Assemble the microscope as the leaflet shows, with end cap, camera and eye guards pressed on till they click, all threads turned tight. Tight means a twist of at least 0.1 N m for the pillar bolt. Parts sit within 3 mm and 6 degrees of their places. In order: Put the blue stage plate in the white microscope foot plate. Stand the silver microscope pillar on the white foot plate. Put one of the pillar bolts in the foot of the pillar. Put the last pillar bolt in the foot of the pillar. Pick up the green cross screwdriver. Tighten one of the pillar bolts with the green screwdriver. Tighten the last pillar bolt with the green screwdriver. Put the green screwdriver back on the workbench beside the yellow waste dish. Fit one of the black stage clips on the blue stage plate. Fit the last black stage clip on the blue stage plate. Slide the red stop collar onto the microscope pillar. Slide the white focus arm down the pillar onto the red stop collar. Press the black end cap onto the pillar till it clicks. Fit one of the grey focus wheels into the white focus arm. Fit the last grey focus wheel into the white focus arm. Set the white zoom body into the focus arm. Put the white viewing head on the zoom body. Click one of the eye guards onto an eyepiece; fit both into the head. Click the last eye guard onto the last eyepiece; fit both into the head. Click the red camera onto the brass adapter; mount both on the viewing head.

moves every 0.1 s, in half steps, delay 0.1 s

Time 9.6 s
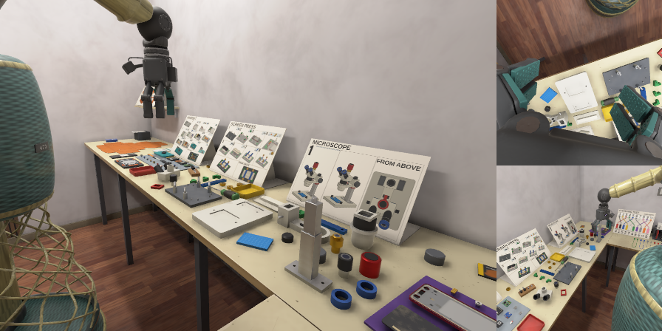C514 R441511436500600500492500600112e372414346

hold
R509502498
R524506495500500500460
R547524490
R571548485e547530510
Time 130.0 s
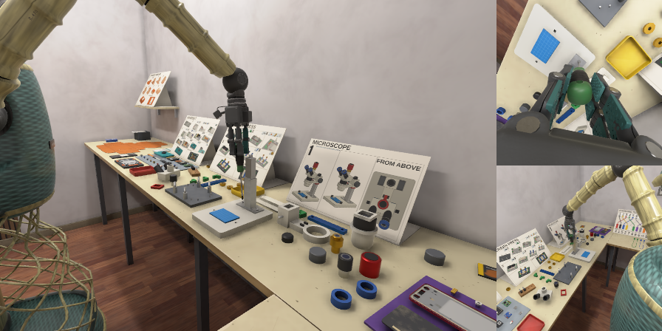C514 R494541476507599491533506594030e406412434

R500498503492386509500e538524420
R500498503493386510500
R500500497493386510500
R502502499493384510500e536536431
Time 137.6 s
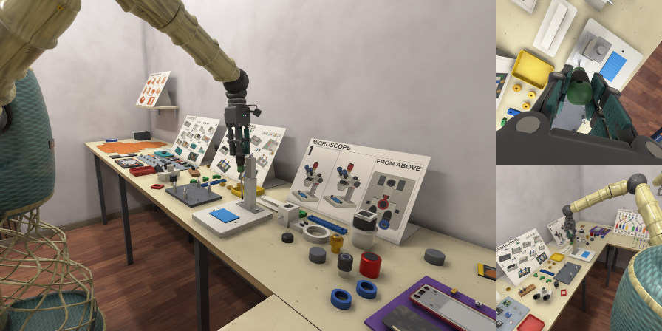C514 R495542476507599491452496413030e428439389

R498500501495446504500
R498500501498478501500
hold
hold
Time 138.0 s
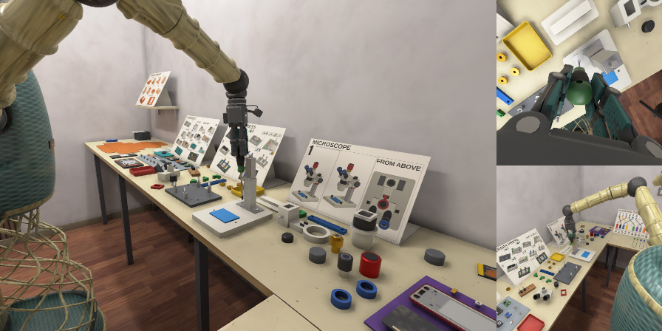C514 R495542476507599491485492401030e430443386

hold
R500500497
R500502497
hold
R500502500
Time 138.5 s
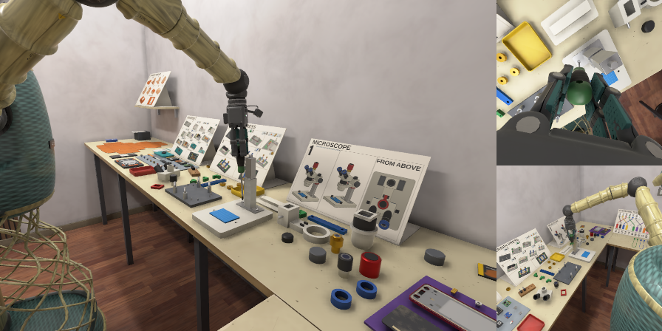C514 R495542476507599491485492401030e430443386

R500504500
R498508501
R498508501
R498506501500506500500
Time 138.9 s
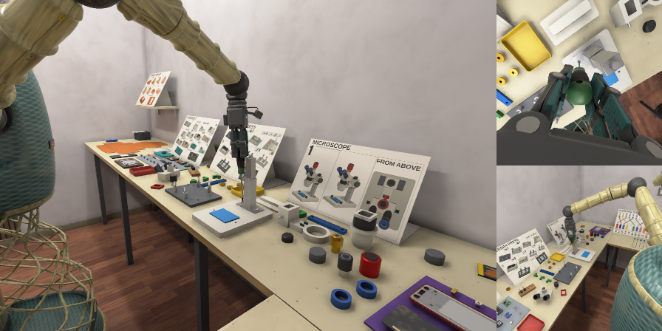C514 R495543476507599491485492401030e431443386

R498504501502544496500
R497504502504584492500e489474526
R498504504506606491500
R498504501508612491500
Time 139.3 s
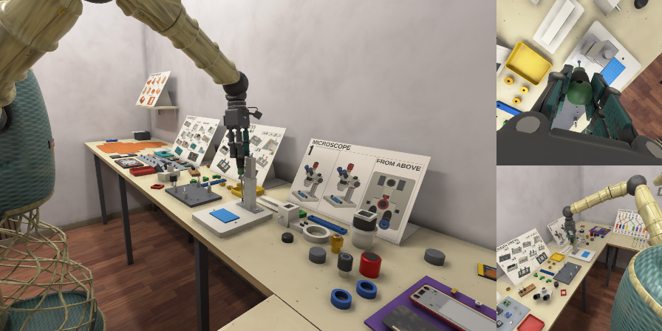C514 R495544476508599490447496416030e429440389

R500504500508614491500e482468533
R499504498508612491500
R500504500508612491500
R497504500507612492500e477462547
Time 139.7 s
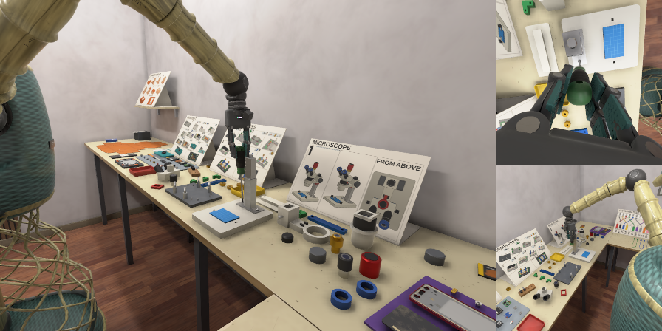C514 R495544476507599492402506483030e425433396

R497504500507614492500
R497504500508616491500e474464556
R497504500508616491500
R498504501508618491500
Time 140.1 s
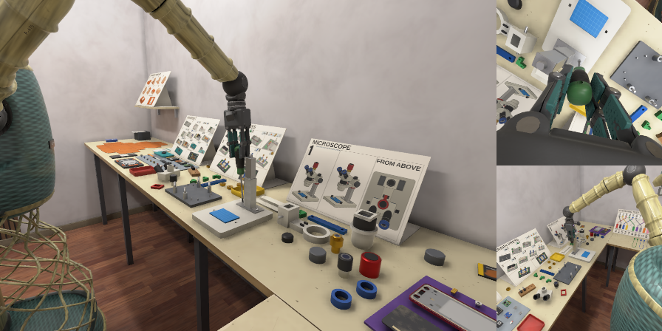C514 R495544476507599492423511563031e420424406

R498504501507618492500e469468573
R498504501506616491500
R498504501506618491500
R498504501506618491500e464480586
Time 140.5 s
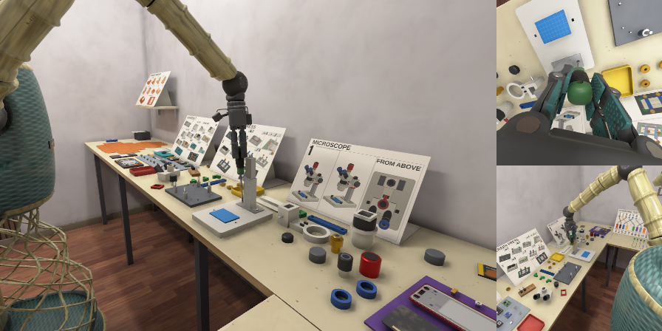C514 R494544476507599492500508600031e413417420

R498504501506618491500
R498504501506616491500
R498504501507618492500
R498506501507618492500e468502591
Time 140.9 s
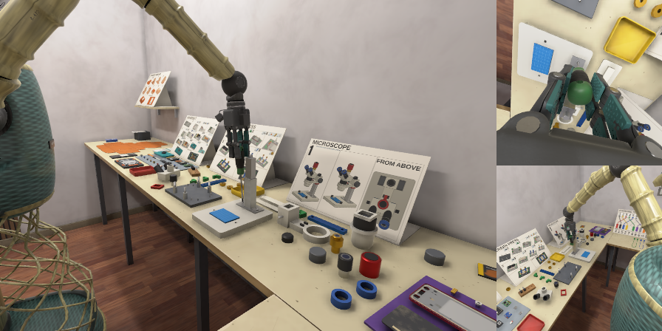C514 R494544476508599492577498564031e405413438

R497506500505618494500
R497506500507616492500
R498502501506588495500
R497498502
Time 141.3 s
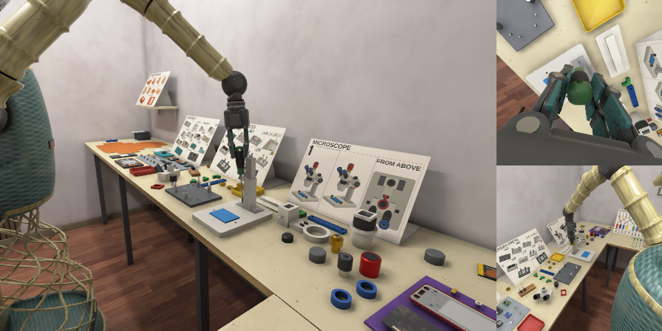C514 R495544476509599492598490483031e397413458

R497494500500504503500
R497488500
R497488500496472505500e510492470
R500492500493426508500
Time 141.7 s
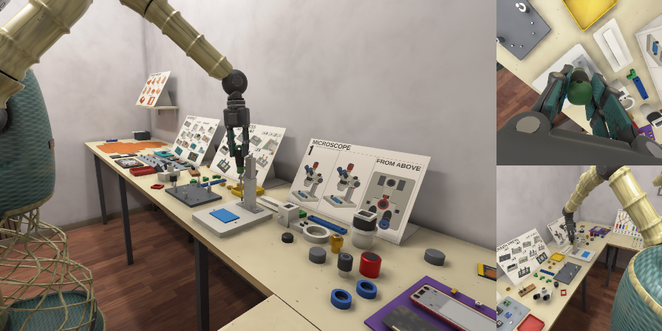C514 R494542477507599491597491479030e396413461

R502496499493394510500
R500498497493386510500
R498498501493386510500e535500409
R498498501493386510500
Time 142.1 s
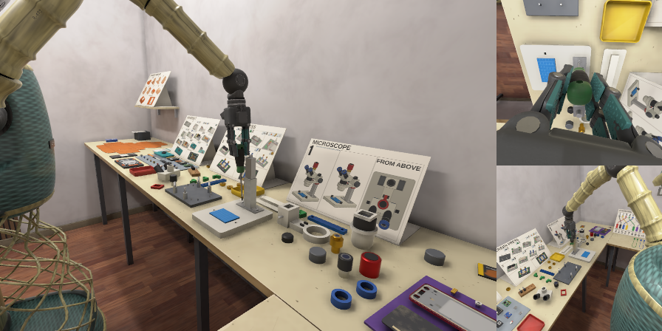C514 R494542476507599491585499552030e401412446

R502498499493384510500
R500498500493384510500e539516414
R498498501492386509500
R499500498492386509500e536526421
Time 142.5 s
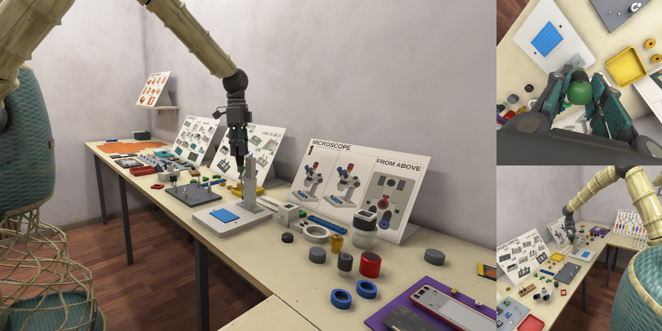C514 R494542476507599491515508599030e409414428

R500500500493384510500
R502500499493384510500
R502500499492384509500e537538433
R498498501492384509500
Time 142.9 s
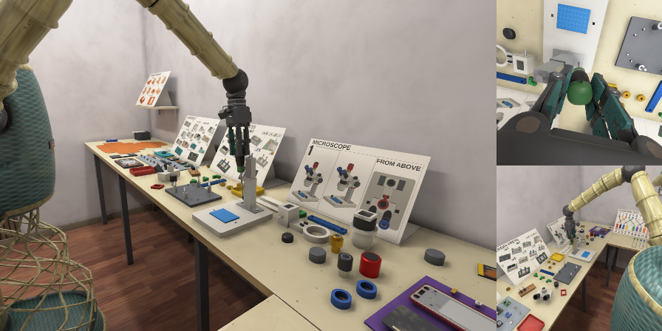C514 R495542476507599491434511574030e416420411

R498500501490386510500
R501500502490386510500e529544449
R501500502493384510500
R500500500493388510500
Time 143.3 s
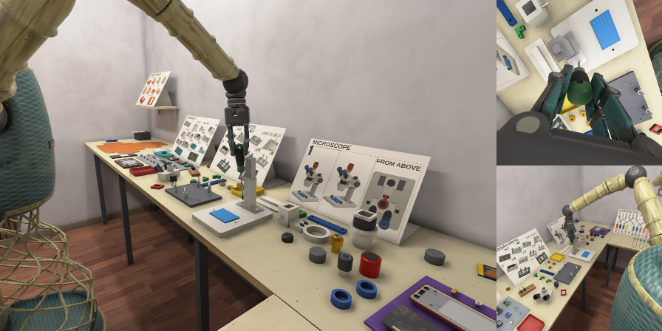C514 R495542476507599491400507497030e423429399

R500500500492390509500e523538463
R498500504492390509500
R500500503493392510500
R500500500493392510500e519536471
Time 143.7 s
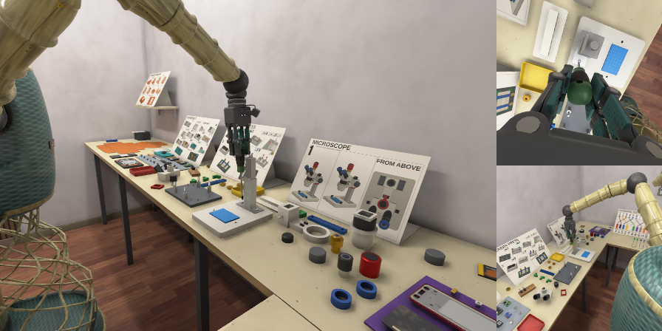C514 R495542476507599491434498424030e427437391

R498498501493408508500
R498500501495446504500
R497498502498478501500
hold
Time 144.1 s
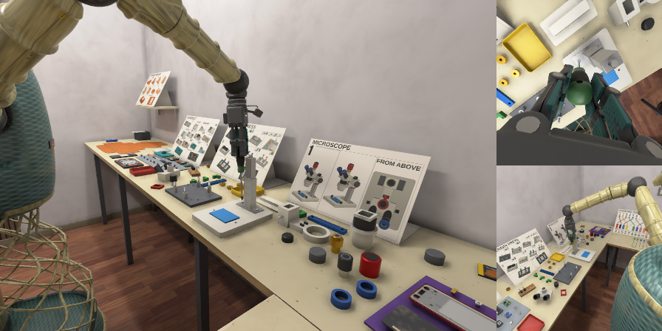C514 R495542476507599491484492402030e430442386

hold
hold
R503502498
R505502496
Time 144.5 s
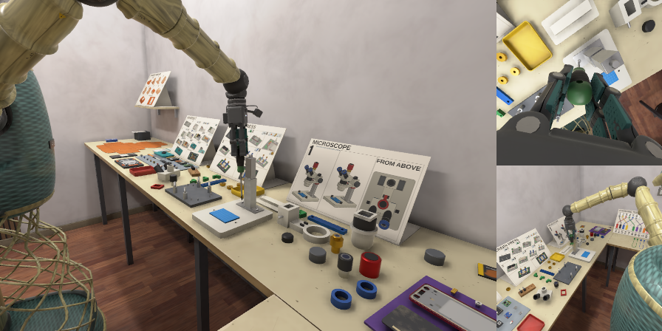C514 R495542476507599491485492401030e430443386

R503502498
R500502500
R498504501
R498506501e505510496
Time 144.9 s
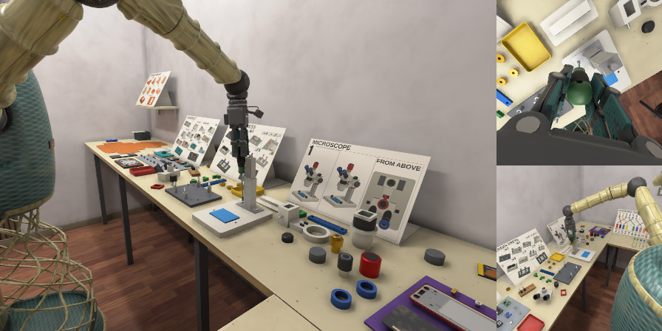C514 R495543476507599491485492401030e430443386

R498508501500498500500e505510496
R499508498500506500500
R498504501502542496500
R495504504504580492500e489474526
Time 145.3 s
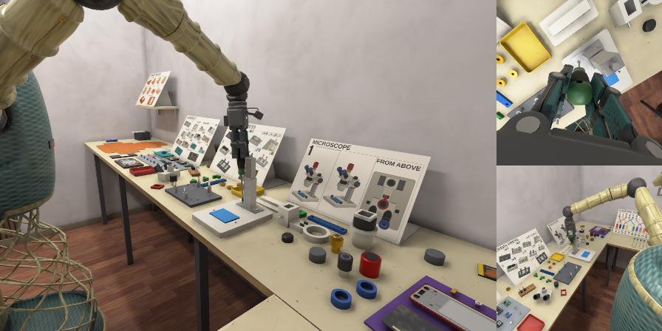C514 R495544476507599491480493402030e431444386

R495504504504602489500
R498504501507608490500e484466532
R502504499508612491500
R500504497508612491500e482468533
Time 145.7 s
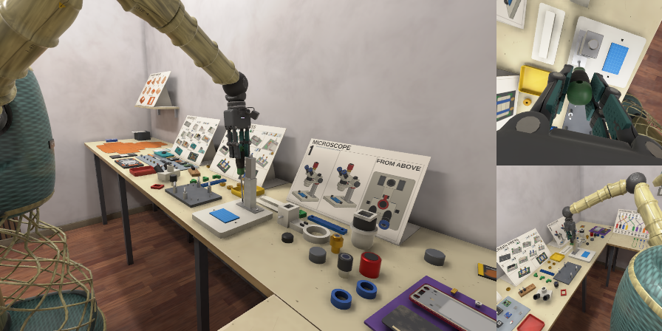C514 R495544476508599490418500443030e428437392

R499504498508612491500
R497504500508612491500
R498504501507614492500e477464549
R498504501507616492500
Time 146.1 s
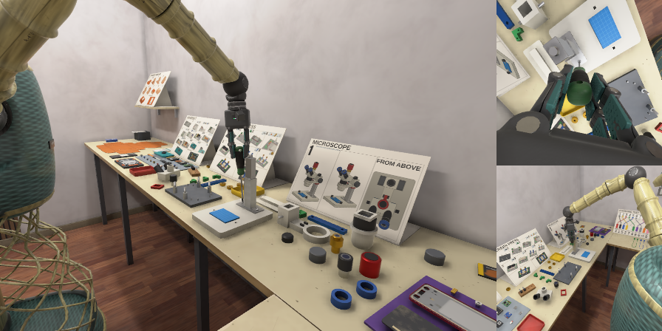C514 R495544476507599491403509523030e423429399

R497504500508616491500
R497504500508618491500e471464561
R498504501508618491500
R500504503506618491500
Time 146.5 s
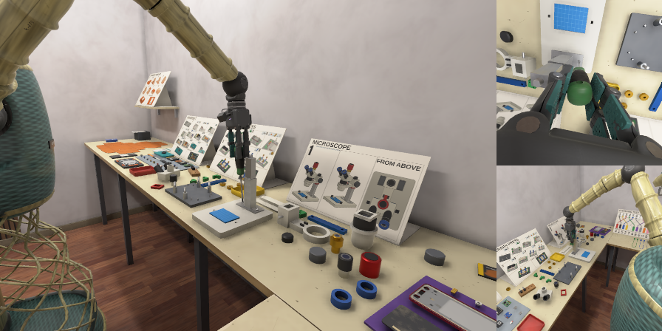C514 R494544476507599492456510589031e417421411

R498504501506618491500e465472581
R498504501506616491500
R500504500506616491500
R498504501506618491500e463486592
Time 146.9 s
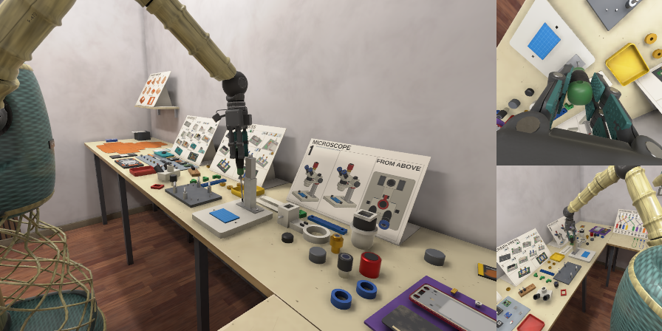C514 R494544476507599493541504591031e410415427

R498504501506618491500
R498504501507616492500
R498504501508616494500
R498506501507618492500e467512594
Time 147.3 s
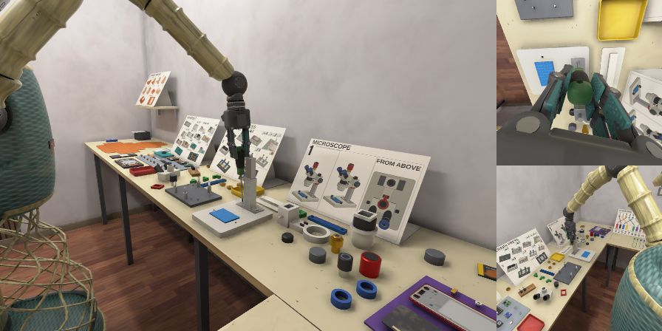C514 R495544476508599493596494527031e402412445

R497504502504594495500
R497500500502542499500
R497494500500504503500
R497490500
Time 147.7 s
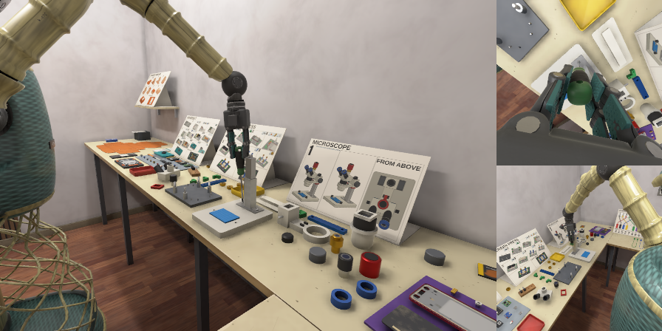C514 R495544476508599491596490476030e397414459

R498488501498476504500
R498490501495432506500
R499494498492398509500e532490422
R500498497493386510500
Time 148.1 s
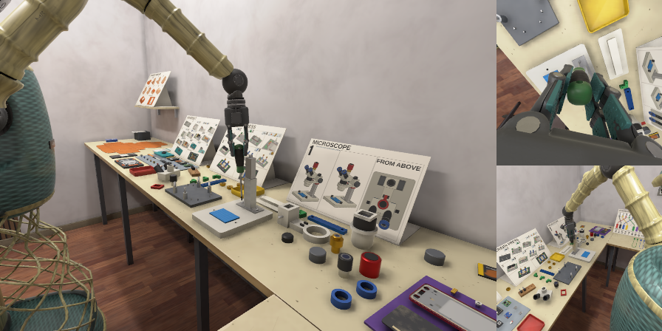C514 R494542476507599491599494510030e398412454

R500498500493384510500
R500498500493386510500
R500498500493384510500e537514413
R500500500493384510500e539520411
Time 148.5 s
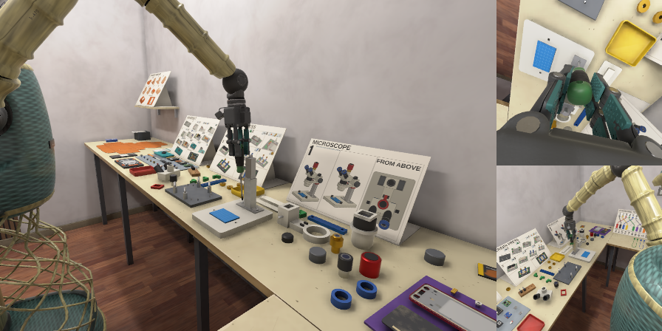C514 R494542476507599491557503582030e405412436

R502500499492386509500
R500498500492386509500e537528423
R498498501492386509500
R500500500493386510500
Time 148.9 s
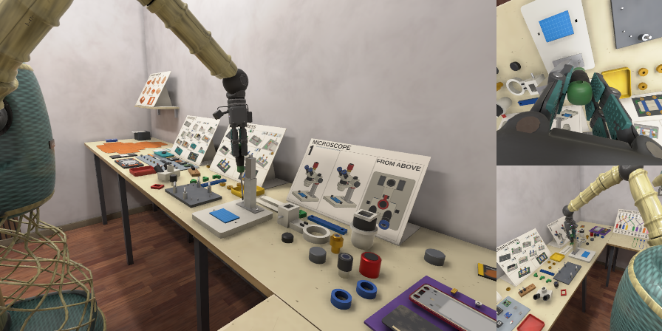C514 R494542476507599491474510596030e413417418

R500500500493384510500e537540433
R501500502492386509500
R500500500492386509500e531542445
R500500500492388509500
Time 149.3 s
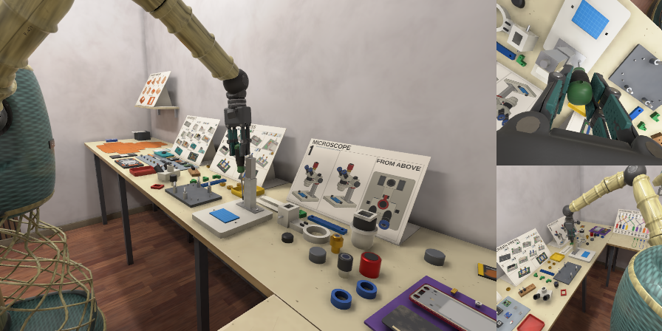C514 R495542476507599491410510542030e420425404

R500500500492388509500e527542453
R500500503493390510500
R498500501493390510500
R498500501492390509500e519538466
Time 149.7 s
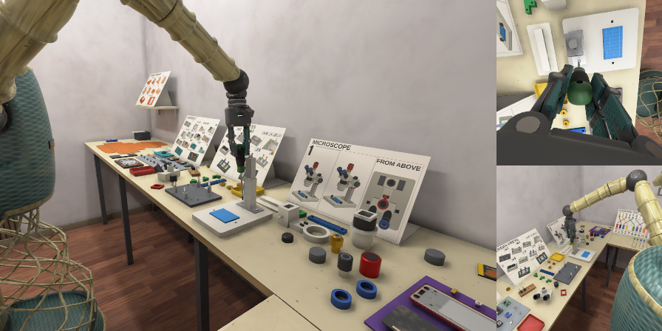C514 R495542476506599491408502461030e426434394

R498500501492390509500
R500500500492392509500
R498498501493402508500e515532476
R498498504496438505500
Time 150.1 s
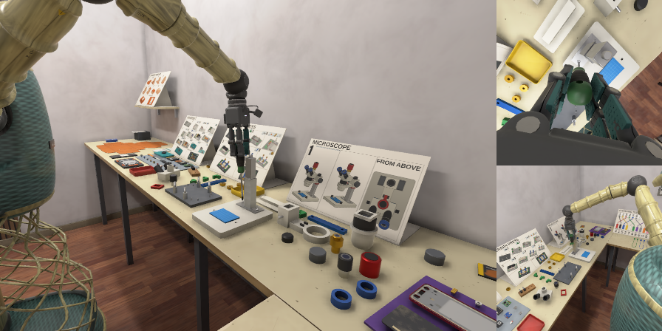C514 R495542476507599491465494406030e429441387

R498500501500474503500
R500500500
R498498501500498500500
hold
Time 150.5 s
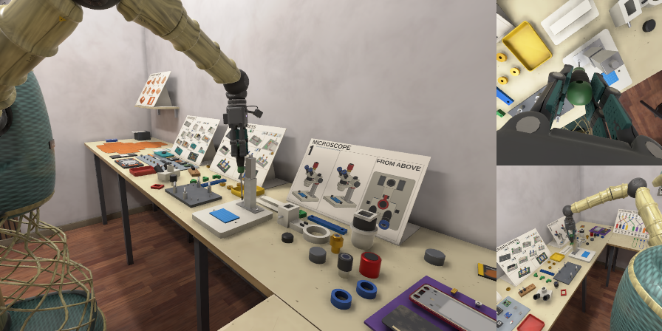C514 R495542476507599492485493401030e431444385

hold
R502500499
R503502498
R502504496
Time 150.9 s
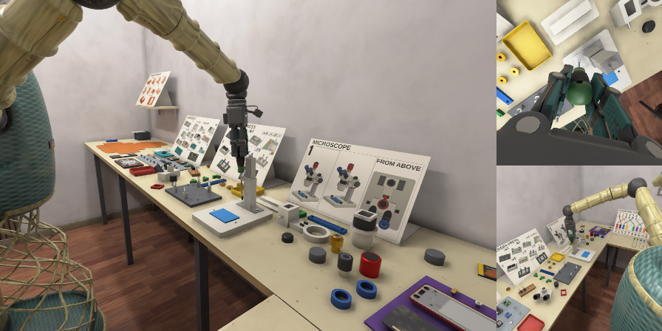C514 R495542476507599491485493401030e431444385

hold
R498504501
R498506501
R500508500
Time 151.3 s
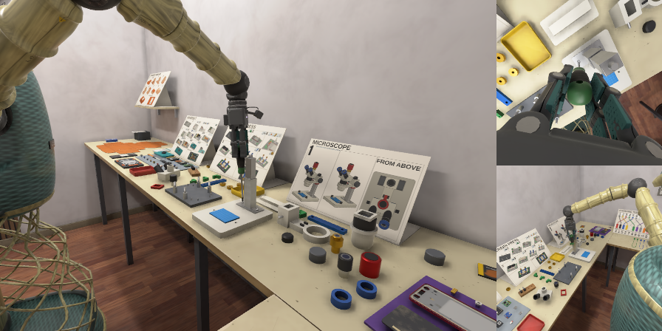C514 R495543476507599491485493401030e431445385

R500506500499508498500
R498504504501544494500e485460536
R496504505503582490500
R496504505504602489500
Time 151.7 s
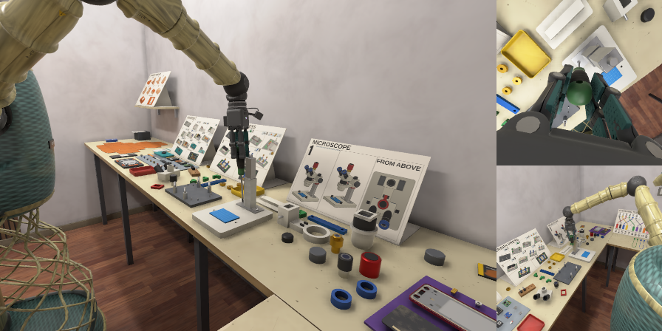C514 R495544476507599491464494407031e430441388

R498504501506610491500
R500504497510612493500
R500504497508610491500e480468537
R499504498507610492500
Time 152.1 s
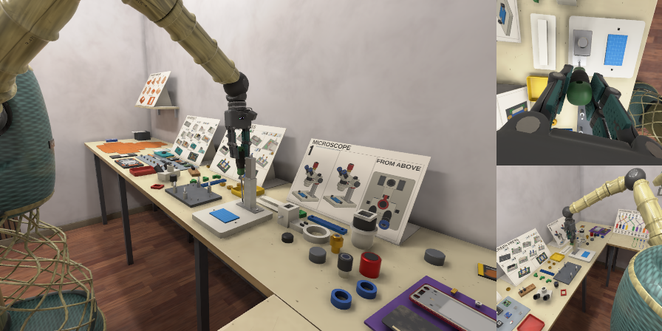C514 R495544476507599491407503462030e425432397

R499504498507610492500
R497504500507610492500
R497504500507610492500e474468556
R497504500507612492500
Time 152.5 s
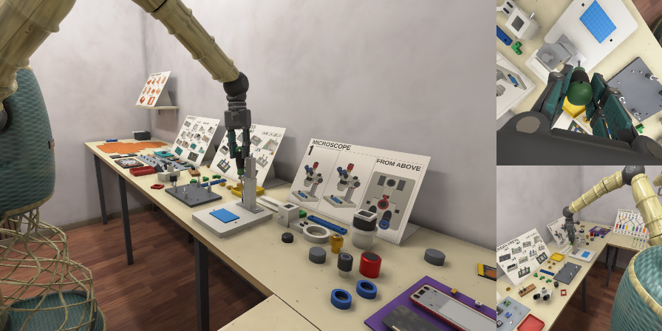C514 R495544476507599491410510543031e420424407

R497504500507610492500
R497504502506610491500e468472571
R497504502506612491500
R498504501507610492500
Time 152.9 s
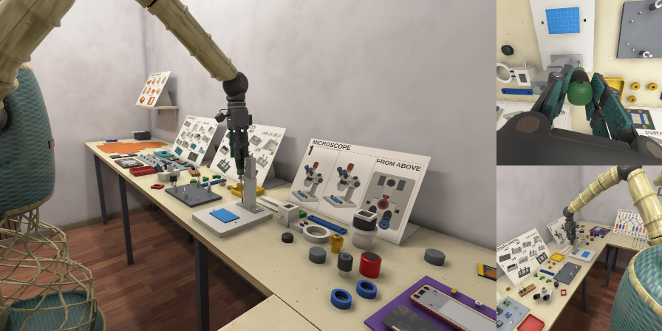C514 R494544476507599492471510595030e413417420

R498504501507610492500
R498504501506610491500
R498504501504612492500e465494588
R498504501505610494500
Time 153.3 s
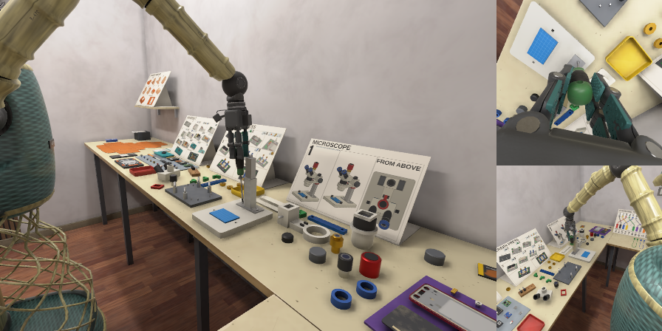C514 R494544476508599493551502586031e406413437

R498504501505606494500
R498504501502570496500
R497504502500528500500
R497504500
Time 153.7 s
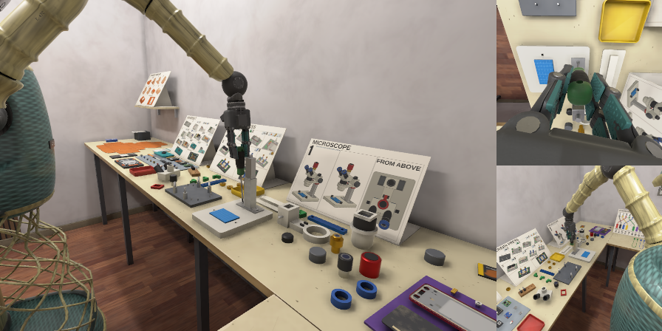C514 R495544476508599492591496541031e400413452

hold
R497504500500506503500
R497504502502536499500
R497504502505572496500
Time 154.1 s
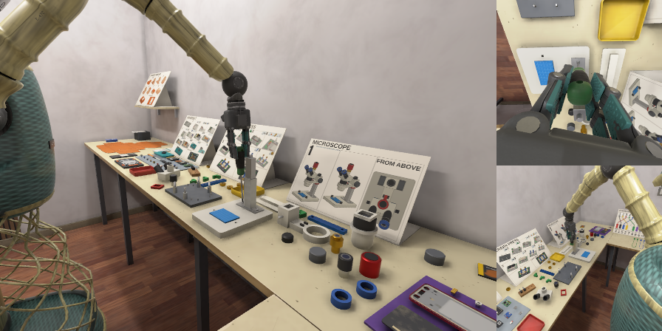C514 R495544476508599492593495537031e399413453

R497506502506590495500e479514565
R497506502506594495500
R498506501507596492500
R498506501507592492500
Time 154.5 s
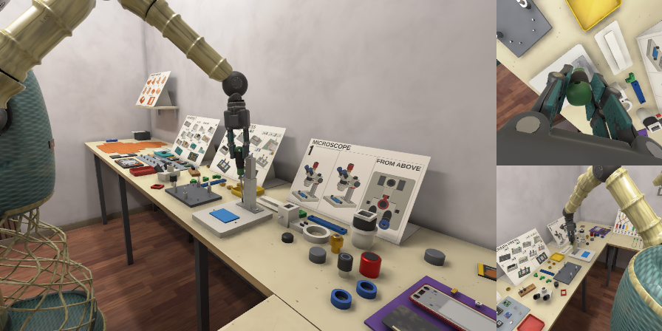C514 R495544476508599492596491474031e395415465

R498506504504562495500e487518542
R498506504502526499500
hold
hold
